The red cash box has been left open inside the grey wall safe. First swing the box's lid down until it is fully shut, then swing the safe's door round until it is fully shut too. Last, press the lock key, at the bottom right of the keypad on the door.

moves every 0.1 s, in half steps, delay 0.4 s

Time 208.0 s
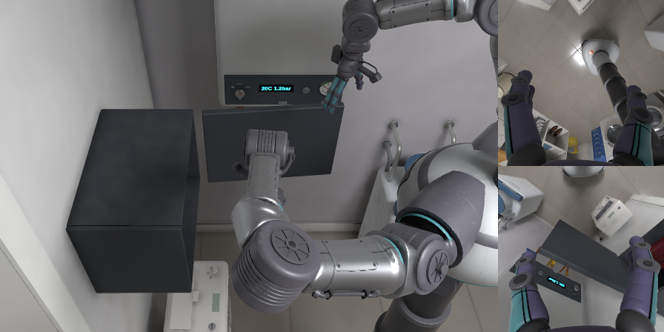C548 R546656438500600500427500431083t500450596i508549597m492549597e600602429 L505677380500600500573500569083t500550596i508451597m492451597e505626324

hold
R500502500 L500502500
R500512500e500512500 L500510500e500512500
R500524500e500524500 L502522499e500524500
R502534499e502536499 L502534499e500536500
R502542499e500542500 L500544500e500542500
R500550500e498546501 L500552500e498546501
R500550500e498544501 L500550500e498546501
R501544502e500542500 L500544500e500544500
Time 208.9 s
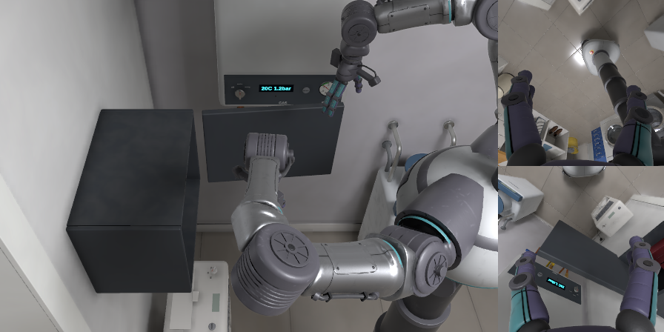C548 R546659438500600500427500431083t500450596i508549597m492549597e599604429 L505680380500600500573500569083t500550596i508451597m492451597e505629324

R501544502e500542500 L500544500e500542500
R500540500e500542500 L502542499e500542500
R502540499e500542500 L503540500e500542500
R502542499e500542500 L500540500e500542500
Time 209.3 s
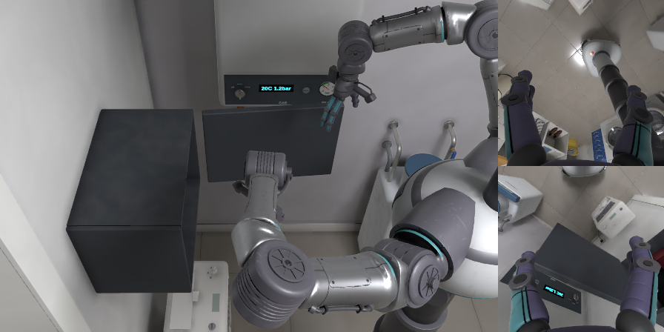C548 R546670438500600500427500431083t500450596i508549597m492549597e599614429 L505690380500600500573500569083t500550596i508451597m492451597e505638325

R500540500e500542500 L500540500e500542500
R500540500e500542500 L500540500e500542500
R500540500e500542500 L500540500e500542500
R500540500e500542500 L500540500e500542500
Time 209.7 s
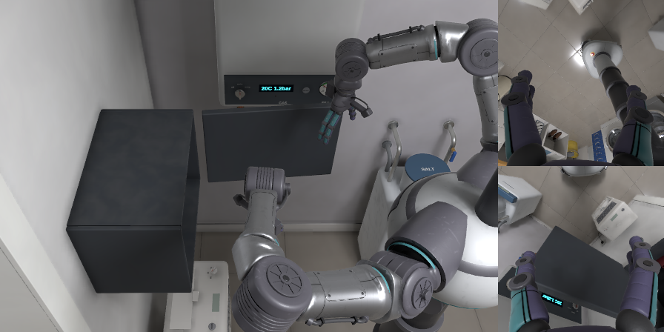C548 R546679438500600500427500431083t500450596i508549597m492549597e599623429 L505699380500600500573500569083t500550596i508451597m492451597e505647325

R500542500e500542500 L500542500e500542500
R502542499e500542500 L500542500e500542500
R502542499e500542500 L502542499e500542500
R500540500e500542500 L502540499e500540500
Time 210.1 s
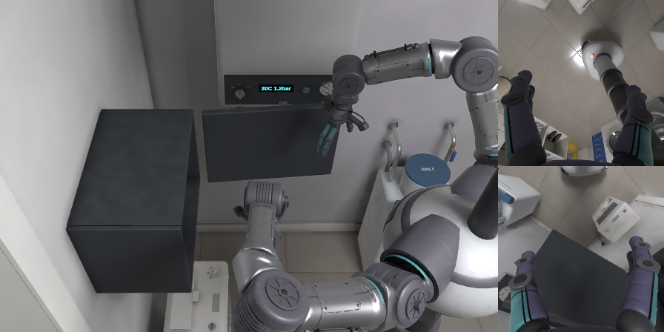C548 R546688438500600500427500431083t500450596i508549597m492549597e599632429 L505708380500600500573500569083t500550596i508451597m492451597e505656325

R500538500e500542500 L500538500e500540500
R500532500e502540499 L500532500e502540499
R500522500e503532497 L501522502e502532499
Re502516499
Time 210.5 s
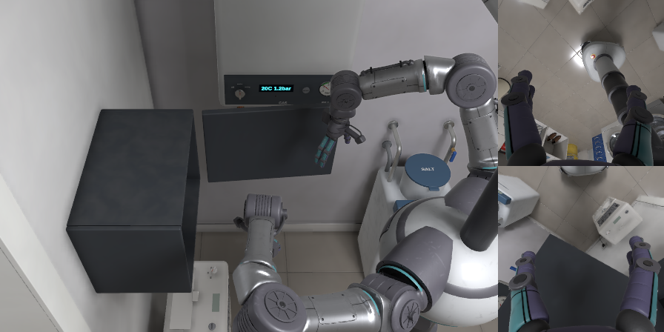C548 R546696438500600500427500431083t500450596i508549597m492549597e599641429 L505716380500600500573500569083t500550596i508451597m492451597e505665325

L500502500
hold
hold
hold
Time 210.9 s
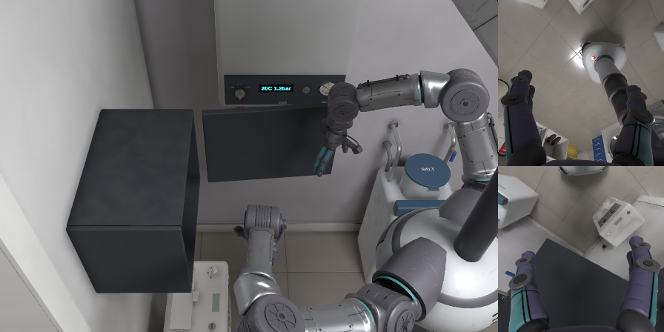C548 R546704438500600500427500431083t500450596i508549597m492549597e600649429 L505724380500600500573500569083t500550596i508451597m492451597e505673324

Lt500507496i500504500m500504500
Lt500511493i500511502m500511502
Lt500510494i500524504m500524504
Li500524502m500524502
Li500524500m500524500
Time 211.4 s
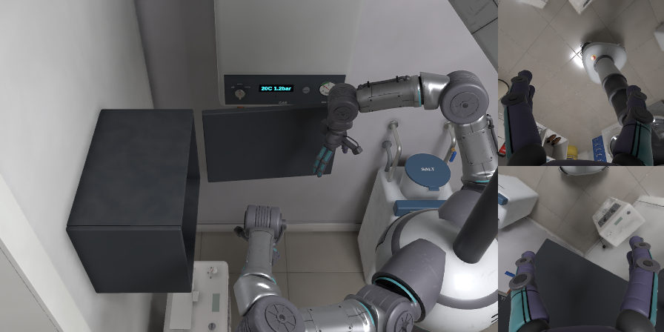C548 R546704438500600500427500431083t500450596i508549597m492549597e600649429 L505724380500600500573500569083t500550596i508451597m492451597e505674325

Li500523497m500523497
Li500517497m500517497
hold
hold
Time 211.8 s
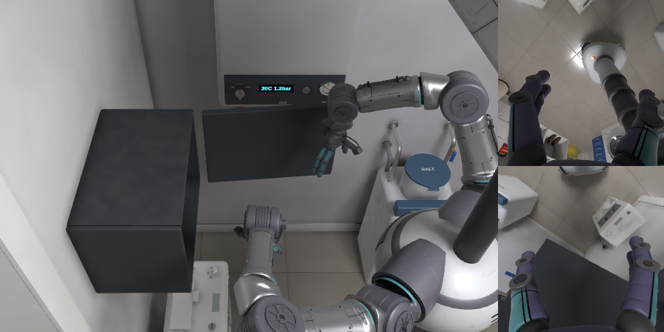C548 R546704438500600500427500431083t500450596i508549597m492549597e600649429 L505724380500600500573500569079t500560590i508470600m492470600e505674325

hold
L488490495499510508500
L474478490497522518500
L468474493498526523500
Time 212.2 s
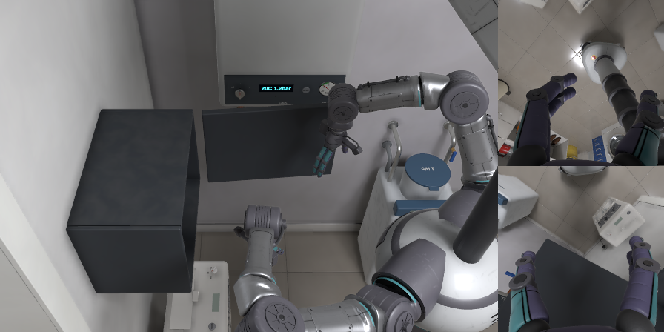C548 R546704438500600500427500431083t500450596i508549597m492549597e600649429 L505724380500600500573500569058t500561589i508492597m492492597e505674325

L468476495496526524500
L467480498498526525500
L469482500498526525500
L468482503498526525500
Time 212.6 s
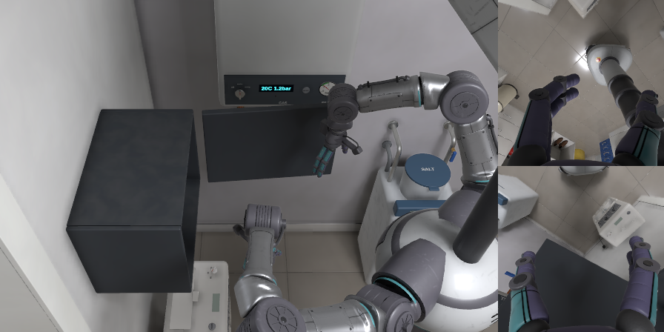C548 R546704438500600500427500431083t500450596i508549597m492549597e600649429 L502722379494600499578505563057t500561589i508493597m492493597e506673324

L467482507496524527500
L466486510496524527500
L466488512497522528500
L466488515497522528500
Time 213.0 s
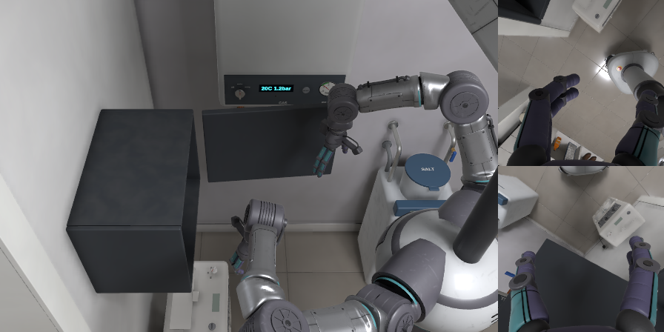C548 R546704438500600500427500431083t500450596i508549597m492549597e600649429 L495718378476597500586521547057t500561589i508493597m492493597e507672322

L463490518496522529500
L461492522496520529500
L459492523497518531500
L458494527497518531500
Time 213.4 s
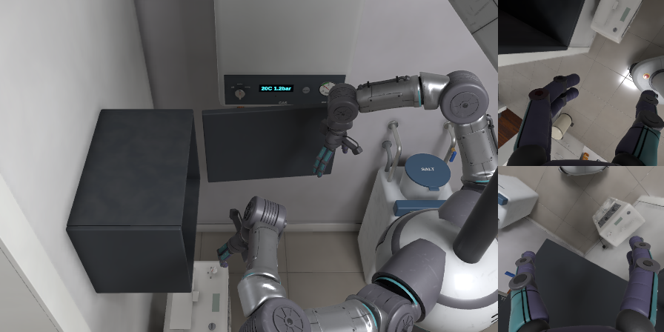C548 R546704438500600500427500431083t500450596i508549597m492549597e600649429 L487715380457590504587540531057t500561589i508493597m492493597e507671323

L453496531497516531500
L448496535498514533500
L445498537500512534500
L442500540500508534500
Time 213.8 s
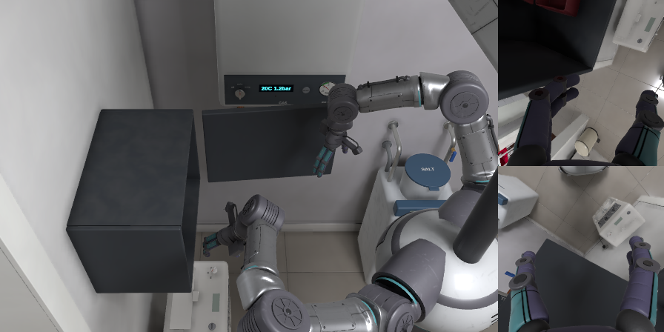C548 R546704438500600500427500431083t500450596i508549597m492549597e600649429 L479713384442581508581556518057t500561589i508493597m492493597e507670326

L441502541498506533500
L453502534499504524500
L468502524501502517500
L483500511500500510500
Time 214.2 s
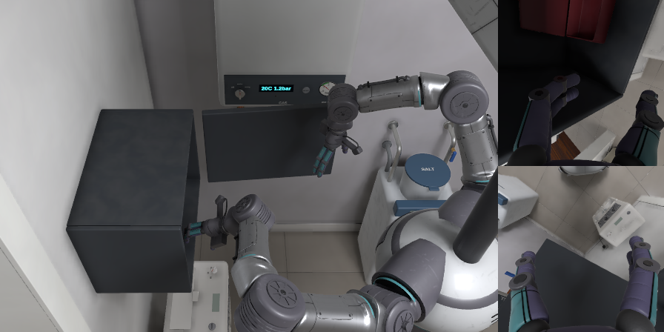C548 R546704438500600500427500431083t500450596i508549597m492549597e600649429 L467712392424563515564576508057t500561589i508493597m492493597e505670332

hold
hold
hold
hold
